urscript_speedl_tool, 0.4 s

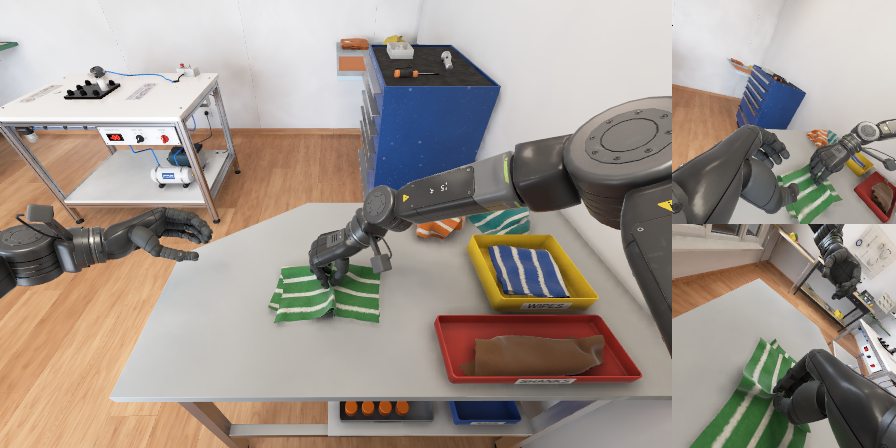R -15 524 380, -2 100 0, -100 -2 4, 0, tips 15 37 124, 22 51 126, 4 49 127, -13 47 121, -27 49 110. L -247 389 365, 90 42 -12, -17 10 -98, 36, tips 15 -22 124, 21 -73 125, 4 -73 125, -12 -73 122, -27 -75 109. Base. Head 0 40. Camera 570, 0 68 73, 100 0 0

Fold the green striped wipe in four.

speedl(in_tool([0.000, 0.002, -0.045, 0.02, 0.00, 0.00]), a=5) # right
rq_move(255) # right
set_thumb([0.000, 0.000, 0.000]) # right
set_index([0.000, 0.000, 0.000]) # right
set_middle([0.000, 0.000, 0.000]) # right
set_ring([0.000, 0.000, 0.000]) # right
set_little([0.000, 0.000, 0.000]) # right
speedl(in_tool([0.000, 0.000, 0.000, 0.00, 0.00, 0.00]), a=5) # left
rq_move(160) # left
set_thumb([0.000, 0.000, 0.000]) # left
set_index([0.000, 0.000, 0.000]) # left
set_middle([0.000, 0.000, 0.000]) # left
set_ring([0.000, 0.000, 0.000]) # left
set_little([0.000, 0.000, 0.000]) # left
set_base([0.000, 0.000, 0.000])
set_head([0.00, 0.00])
